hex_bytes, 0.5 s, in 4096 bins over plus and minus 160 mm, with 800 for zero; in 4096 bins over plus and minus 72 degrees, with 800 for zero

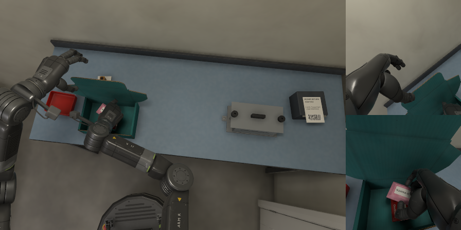R -278 953 281, -36 90 22, 56 2 83, 27, tips 15 18 108, 16 75 108, 6 45 62, -10 43 56, -22 42 51. L -291 669 319, 25 91 33, -32 40 -86, 75, tips 15 -2 124, 23 -92 125, 6 -92 125, -10 -40 66, -22 -39 60. Base. Camera 1050, 0 96 27, 100 0 0

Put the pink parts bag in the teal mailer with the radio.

80E7FE8127F680380FE2080080080080080080080080080080080080080080080074B7A79378148426DF38F800800800800800800800800800800800800800800800800800800
